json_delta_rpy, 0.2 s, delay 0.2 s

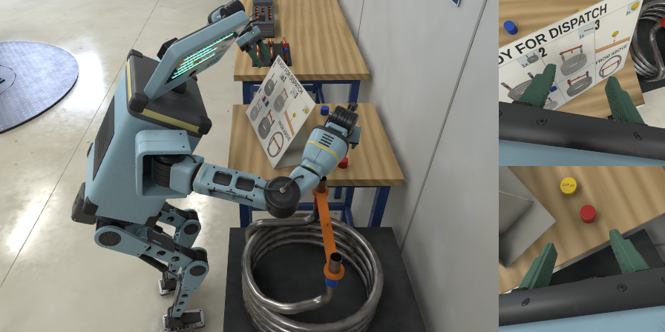R 660 -159 167, 29 49 -82, 86 -51 1, 70. L 485 208 331, 46 -42 -78, -65 -76 2, 66. Base. Camera 90 -1197 1027, 17 75 -64, 97 -24 -2

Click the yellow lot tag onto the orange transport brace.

{"right": {"position": {"x": 16.7, "y": 39.0, "z": -20.2}, "rotation": {"roll": -0.2, "pitch": 0.7, "yaw": -2.1}}, "left": {"position": {"x": -7.0, "y": 15.9, "z": 1.6}, "rotation": {"roll": 0.4, "pitch": -0.2, "yaw": 0.9}}}
